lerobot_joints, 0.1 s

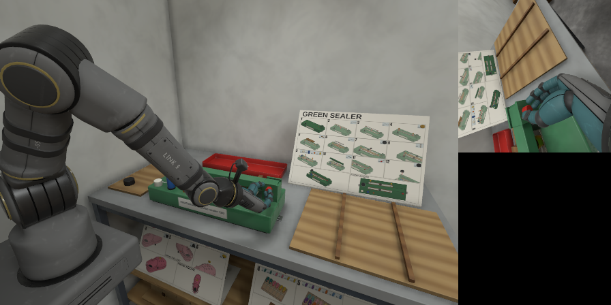R joints 102 31 50 131 -28 -26 125, 415 -329 122, 100 -3 -2, -4 -62 -78, 12, tips 12 27 104, 20 52 105, 5 52 105. Torso joints 557. Base. Camera -125 -499 437, 84 43 -34, 44 -90 -3
{"j1.pos": 102.4, "j2.pos": 31.1, "j3.pos": 49.6, "j4.pos": 131.1, "j5.pos": -28.2, "j6.pos": -25.8, "j7.pos": 124.7, "grip.pos": 15, "thumb_x.pos": 12.3, "thumb_y.pos": 26.8, "thumb_z.pos": 104.5, "index_x.pos": 19.7, "index_y.pos": 51.7, "index_z.pos": 105.2, "middle_x.pos": 5.4, "middle_y.pos": 51.9, "middle_z.pos": 104.8, "t1.pos": 557.3, "forward.pos": 0.0, "left.pos": 0.0, "turn_left.pos": 0.0}

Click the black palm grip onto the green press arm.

{"j1.pos": 108.9, "j2.pos": 22.5, "j3.pos": 59.7, "j4.pos": 132.1, "j5.pos": -32.5, "j6.pos": -21.2, "j7.pos": 130.9, "grip.pos": 53, "thumb_x.pos": 12.3, "thumb_y.pos": 9.2, "thumb_z.pos": 104.5, "index_x.pos": 19.7, "index_y.pos": 69.4, "index_z.pos": 105.2, "middle_x.pos": 5.4, "middle_y.pos": 69.5, "middle_z.pos": 104.8, "t1.pos": 557.3, "forward.pos": 0.2, "left.pos": 0.0, "turn_left.pos": 0.0}
